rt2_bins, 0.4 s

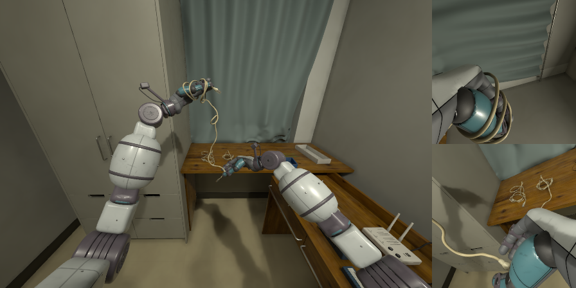R 821 -51 342, -10 85 -52, 98 -1 -20, 35, tips 22 30 153, 30 86 155, 6 86 154. L 805 34 768, -8 -91 41, -100 9 0, 0, tips 14 -49 154, 30 -59 154, 5 -62 155. Base. Head 0 23. Camera 179 0 769, 92 0 -39, 0 -100 0

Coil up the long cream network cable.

0 128 128 128 128 128 128 210 128 133 128 128 122 128 128 121 128 128 128 128 128 128 128 255 128 128 128 128 128 128 128 128 128 128 128 128 128 128
